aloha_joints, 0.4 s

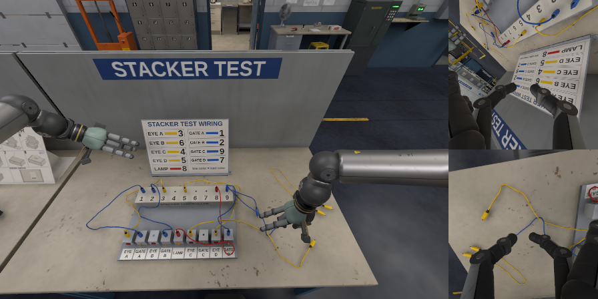R joints 91 52 -116 125 -68 -13 73, 386 -237 151, -1 1 -100, 5 100 1, 19, tips 0 -20 145, 23 103 129, 0 17 146, -23 102 129. L joints 79 63 -78 68 -69 40 -22, 615 364 314, 22 -72 -65, 61 62 -49, 23, tips 0 21 145, 23 -102 129, 0 -19 147, -23 -99 133. Torso joints 921. Base. Head 0 45. Camera 137 1 790, 70 0 -71, 0 -100 0
[1.371, 1.106, -1.365, 1.195, -1.196, 0.696, -0.381, 0.18, 0.000, 0.021, 0.145, 0.023, -0.102, 0.129, 0.000, -0.019, 0.147, -0.023, -0.099, 0.133, 1.592, 0.904, -2.022, 2.183, -1.192, -0.224, 1.280, 0.15, 0.000, -0.020, 0.145, 0.023, 0.103, 0.129, 0.000, 0.017, 0.146, -0.023, 0.102, 0.129, 0.921, 0.000, 0.000, 0.000, 0.000, 0.786]

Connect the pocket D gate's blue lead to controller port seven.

[1.372, 1.107, -1.365, 1.196, -1.196, 0.696, -0.381, 0.18, 0.000, 0.021, 0.145, 0.023, -0.102, 0.129, 0.000, -0.020, 0.147, -0.023, -0.102, 0.129, 1.610, 0.816, -2.019, 2.057, -1.174, -0.158, 0.941, 0.15, 0.000, -0.019, 0.145, 0.023, 0.102, 0.129, 0.000, 0.018, 0.146, -0.023, 0.103, 0.129, 0.921, 0.000, 0.000, 0.000, 0.000, 0.787]
